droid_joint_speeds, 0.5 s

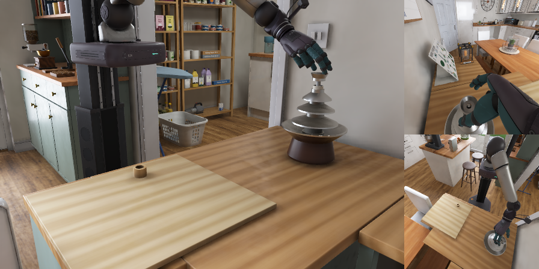R joints 3 57 35 79 74 -41 -30, 755 176 286, 46 37 -81, 67 -74 5, 75, tips 15 3 126, 23 92 125, 6 94 125, -10 40 66, -21 39 60. Torso joints 863. Camera 1086 -808 393, -59 75 -31, 79 62 0

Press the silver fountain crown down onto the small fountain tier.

[-0.09, 0.12, 0.13, -0.43, 0.61, -0.40, -1.13, 0.58, 0.000, 0.028, -0.001, 0.000, -0.046, 0.001, 0.000, -0.041, 0.000, 0.000, 0.000, 0.000, 0.000, 0.000, 0.000, 0.000]
